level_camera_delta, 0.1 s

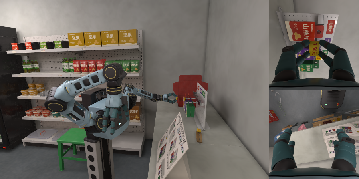R -87 304 619, 0 100 0, 42 0 91, 112, tips 19 -66 131, 19 66 131, -19 66 131, -19 -66 131. L 408 510 1564, 98 -1 -20, 0 -100 2, 22, tips 19 20 131, 19 -19 131, -19 -19 131, -19 19 131. Base. Camera 701, -1 25 97, 100 4 0

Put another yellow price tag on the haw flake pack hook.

R500500500i500500500m500500500 L500482525500499500485t500490497i500516494m500517493r500484494 B500500500
